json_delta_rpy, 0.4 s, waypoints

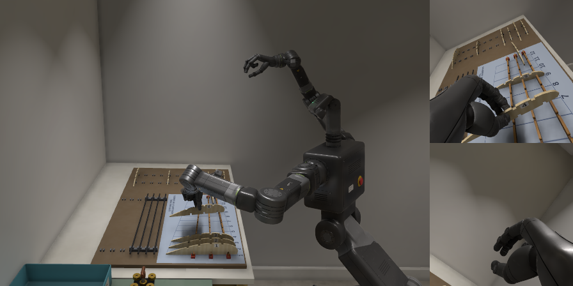R 476 46 598, 46 54 -71, 46 54 71, 14, tips 15 32 125, 23 62 125, 7 61 125, -10 40 66, -22 40 59. L 373 492 108, -7 -22 -97, -81 58 -7, 0, tips 15 -39 124, 23 -53 125, 6 -53 125, -10 -43 56, -22 -42 50. Base. Camera -537 1525 820, 60 -74 -31, -77 -64 4

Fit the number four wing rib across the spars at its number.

{"right": {"position": {"x": -0.4, "y": 0.0, "z": 0.0}, "thumb": {"thumb_x": 0.0, "thumb_y": 0.0, "thumb_z": -0.7}, "index": {"index_x": 0.1, "index_y": 0.4, "index_z": 0.1}, "middle": {"middle_x": 0.0, "middle_y": 0.5, "middle_z": 0.0}, "ring": {"ring_x": -0.1, "ring_y": 0.4, "ring_z": -0.6}, "little": {"little_x": 0.2, "little_y": 0.0, "little_z": -0.3}}, "left": {"position": {"x": -66.5, "y": 41.9, "z": -23.8}, "rotation": {"roll": 0.2, "pitch": 0.4, "yaw": -12.9}, "thumb": {"thumb_x": 1.2, "thumb_y": -16.8, "thumb_z": -6.2}, "index": {"index_x": -1.9, "index_y": 8.7, "index_z": -3.6}, "middle": {"middle_x": -0.7, "middle_y": 8.7, "middle_z": -4.6}, "ring": {"ring_x": -0.1, "ring_y": -0.2, "ring_z": -0.1}, "little": {"little_x": 0.4, "little_y": 0.0, "little_z": -0.1}}, "base": {"forward": 0.0, "left": -0.1, "turn_left": 0.0}}
